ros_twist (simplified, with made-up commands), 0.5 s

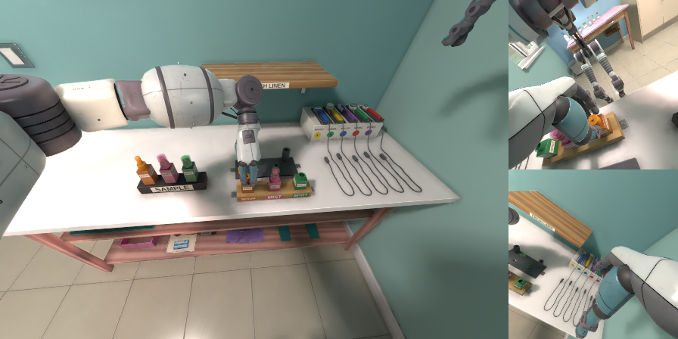R 556 -464 463, 0 0 -100, 100 0 0, 119, tips 21 -14 152, 30 130 154, 6 130 155. L 614 -21 99, 0 0 -100, 100 9 0, 25, tips 22 -36 153, 34 -81 154, 9 -80 154. Base. Head -5 45. Camera 228 -8 517, 70 -7 -71, -10 -100 0

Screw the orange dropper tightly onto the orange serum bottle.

right_twist: {linear: {x: 0.000, y: 0.000, z: 0.000}, angular: {x: 0.00, y: 0.00, z: 0.00}}
right_gripper: {position: 0.119}
right_thumb: {thumb_x: 0.000, thumb_y: 0.000, thumb_z: 0.000}
right_index: {index_x: 0.000, index_y: 0.000, index_z: 0.000}
right_middle: {middle_x: 0.000, middle_y: 0.000, middle_z: 0.000}
left_twist: {linear: {x: 0.000, y: 0.001, z: 0.002}, angular: {x: 0.00, y: -0.01, z: 1.44}}
left_gripper: {position: 0.030}
left_thumb: {thumb_x: 0.000, thumb_y: 0.003, thumb_z: 0.000}
left_index: {index_x: 0.000, index_y: 0.000, index_z: 0.000}
left_middle: {middle_x: 0.000, middle_y: 0.000, middle_z: 0.000}
cmd_vel: {linear: {x: 0.000, y: 0.000}, angular: {z: 0.000}}
head: {pan: 0.00, tilt: 0.00}
